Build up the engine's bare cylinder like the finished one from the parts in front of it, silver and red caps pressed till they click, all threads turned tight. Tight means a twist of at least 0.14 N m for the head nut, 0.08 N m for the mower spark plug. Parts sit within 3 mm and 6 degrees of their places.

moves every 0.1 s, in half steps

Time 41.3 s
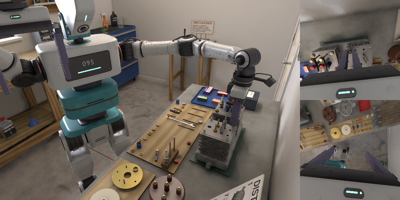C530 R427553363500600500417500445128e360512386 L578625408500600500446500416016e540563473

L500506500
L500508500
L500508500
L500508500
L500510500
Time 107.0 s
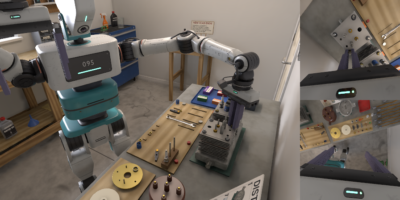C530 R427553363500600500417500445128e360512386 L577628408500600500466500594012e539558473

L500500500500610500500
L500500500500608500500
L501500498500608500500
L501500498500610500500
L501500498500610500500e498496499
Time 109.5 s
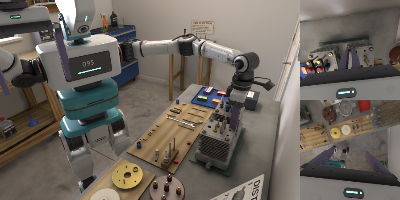C530 R427553363500600500417500445128e360512386 L578628408500600500442500418012e540562473

L498500499500540500500
hold
hold
L500500500500504500510
L500500500500502500509
hold
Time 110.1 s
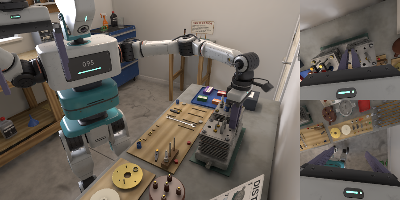C530 R427553363500600500417500445128e360512386 L578628408500600500433500425012e540562473

hold
hold
hold
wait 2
L500474500500494500500
L496442501500486500500
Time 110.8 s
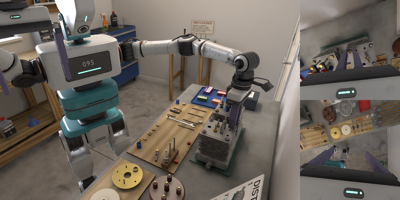C530 R427553363500600500417500445128e360512386 L578627408500600500434500425021e540561473

L484408503500474500500
L472390507502464501500
L449398511500460500500
L424422515500460500500
L400458524502460501500
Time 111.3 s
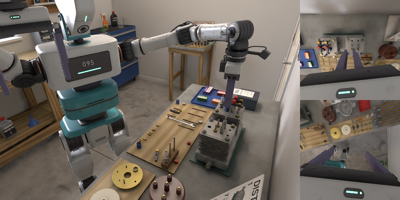C530 R427554363500600500417500445128e360512386 L566601410501600500462500408021e539550479

L382490528501456503500e511486559
L375518529499454502500e509492557
L373540529499454502500
L373556527501454504500
L378564526501454504500
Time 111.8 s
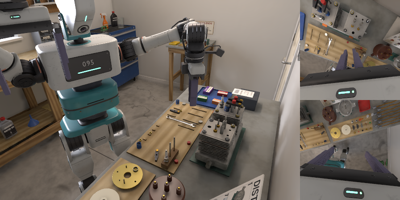C530 R427553363500600500417500445128e360512386 L533607418501600500503500400021e541549492

L382574526501454503500
L384580526501452503500
L387584525499452504500e500510481
L390586522499454504500e497506467
L394592523501454503500
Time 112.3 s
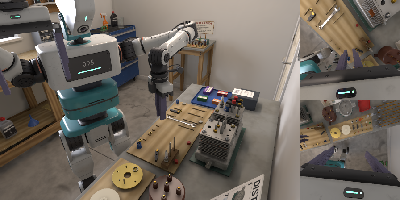C530 R427553363500600500417500445128e360512386 L503628425501600500546499411021e542551488

L398594523501454503500
L410594521499456504500
L424590517499460504500
L449572511499472502500
L476550506499484502500e491520471
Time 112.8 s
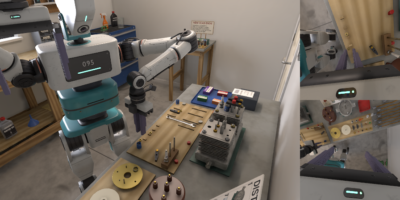C530 R427553363500600500417500445128e360512386 L481652430501600501575500434021e538559471

L493526502499492502500e497508490
Le502504501
L500500500
hold
hold
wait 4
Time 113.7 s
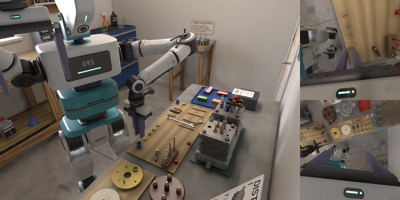C530 R427553363500600500417500445128e360512386 L480655431500600500577500436021e538560470

L498518499500496500500
L498536499500494500500
L498538499500496500500
L499530497
L501518498
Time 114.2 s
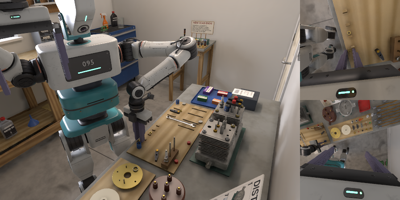C530 R427553363500600500417500445128e360512386 L480662430500600500579500439021e538564467

hold
hold
L500498500500500500479
hold
hold
hold
